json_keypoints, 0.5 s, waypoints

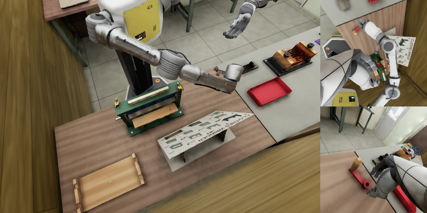R 602 253 884, 0 0 -100, -16 99 0, 43, tips 14 21 134, 25 80 135, 7 80 135, -11 43 71. L 507 227 1211, 0 -100 8, -9 8 99, 26, tips 15 -30 134, 25 -71 135, 6 -72 136, -11 -72 131. Base. Camera 775 -413 1687, -36 26 -90, 65 75 -5
{"right": {"points": [602.0, 252.6, 1004.1, 607.0, 221.3, 884.1, 597.1, 283.9, 884.1], "thumb": [13.7, 20.7, 134.2], "index": [25.5, 80.4, 135.1], "middle": [6.8, 80.2, 135.4], "ring": [-10.9, 43.3, 71.3]}, "left": {"points": [507.4, 346.5, 1201.6, 504.8, 228.6, 1233.6, 508.8, 225.0, 1187.9], "thumb": [15.1, -29.6, 134.5], "index": [24.8, -71.5, 135.3], "middle": [6.0, -72.3, 135.8], "ring": [-11.1, -72.3, 131.2]}, "base": [0.0, 0.0, 0.000]}

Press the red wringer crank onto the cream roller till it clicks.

{"right": {"points": [602.0, 253.0, 986.7, 607.0, 221.7, 866.7, 597.1, 284.4, 866.7], "thumb": [13.4, 20.2, 134.0], "index": [25.8, 80.0, 135.4], "middle": [6.8, 80.3, 135.5], "ring": [-10.2, 43.3, 71.8]}, "left": {"points": [507.4, 346.5, 1201.5, 504.8, 228.6, 1233.5, 508.8, 225.1, 1187.9], "thumb": [14.9, -29.8, 134.5], "index": [24.8, -72.1, 135.4], "middle": [6.6, -73.0, 135.8], "ring": [-11.1, -72.5, 131.2]}, "base": [0.0, -0.1, 0.000]}
